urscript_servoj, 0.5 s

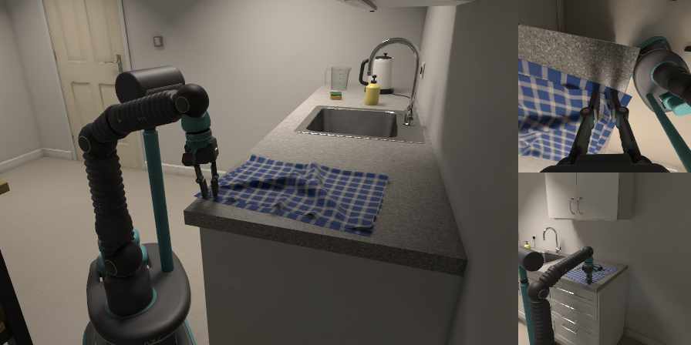R joints -36 -7 81 3 100 -110, 352 228 933, 7 10 -99, -54 -83 -12, 16. Torso joints 139. Camera 1159 -19 1333, -83 40 -39, 44 90 -1
servoj([-0.6354, -0.1278, 1.4133, 0.0450, 1.7417, -1.9225])
rq_move(213)
set_torso([0.139])

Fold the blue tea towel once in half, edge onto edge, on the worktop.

rq_move(255)
